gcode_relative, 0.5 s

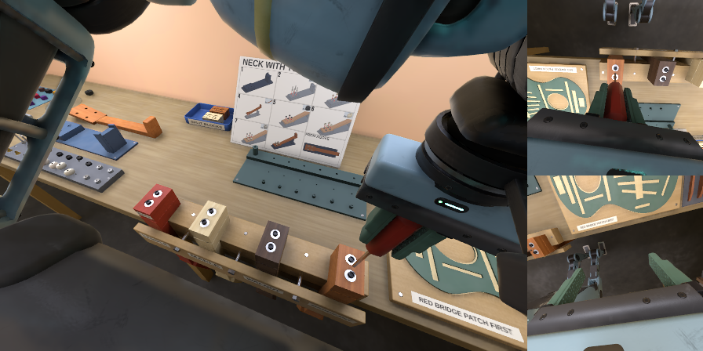R 291 -365 302, 0 0 -100, 0 -100 0, 110. L 328 -76 226, 0 1 -100, 19 98 1, 26. Base. Head 20 48. Camera 189 27 448, 63 23 -74, 34 -94 0

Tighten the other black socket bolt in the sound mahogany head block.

T2 G91 G1 X-2.7 Y1.3 Z-0.4 A0.2 B-0.4 C34.7 S0.0
